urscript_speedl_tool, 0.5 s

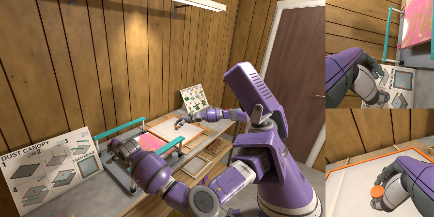R 135 732 1266, -67 70 -23, -32 0 95, 27, tips 15 24 124, 24 67 126, 6 66 126, -10 40 66. L -243 509 598, -66 74 10, 7 19 -98, 38, tips 15 -20 125, 24 -73 126, 7 -73 125, -10 -40 66. Base. Camera 1644, 0 40 92, 100 -1 0

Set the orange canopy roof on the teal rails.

speedl(in_tool([0.000, 0.000, 0.000, 0.00, 0.00, 0.00]), a=5) # right
rq_move(230) # right
set_thumb([0.002, 0.027, -0.007]) # right
set_index([-0.002, -0.013, -0.003]) # right
set_middle([0.000, -0.009, -0.005]) # right
set_ring([0.000, 0.000, -0.008]) # right
speedl(in_tool([0.000, 0.000, 0.000, 0.00, 0.00, 0.00]), a=5) # left
rq_move(154) # left
set_thumb([0.000, 0.000, 0.000]) # left
set_index([0.000, 0.000, 0.000]) # left
set_middle([0.000, 0.000, 0.000]) # left
set_ring([0.000, 0.000, 0.000]) # left
set_base([0.000, 0.000, 0.000])
